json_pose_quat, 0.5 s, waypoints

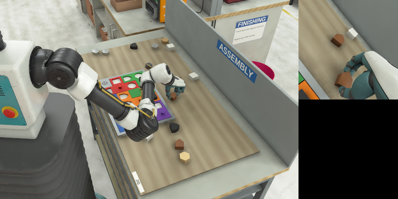R 410 -533 39, 0 0 -100, 72 -69 0, 33, tips 15 22 124, 24 70 125, 6 70 125, -9 41 58, -21 41 53. Base. Camera -692 -485 1021, 73 5 -68, 6 -100 0
{"arm": {"position": [0.410, -0.533, 0.039], "rotation": [0.001, -0.920, -0.392, 0.002], "gripper": 0.033, "thumb": [0.015, 0.022, 0.124], "index": [0.024, 0.070, 0.125], "middle": [0.006, 0.070, 0.125], "ring": [-0.009, 0.041, 0.058], "little": [-0.021, 0.041, 0.053]}, "base": [0.000, 0.000, 0.000]}

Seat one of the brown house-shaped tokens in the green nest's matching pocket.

{"arm": {"position": [0.428, -0.499, 0.083], "gripper": 0.018, "thumb": [0.016, 0.031, 0.123], "index": [0.023, 0.067, 0.124], "middle": [0.006, 0.065, 0.124], "ring": [-0.010, 0.042, 0.056], "little": [-0.021, 0.042, 0.051]}}
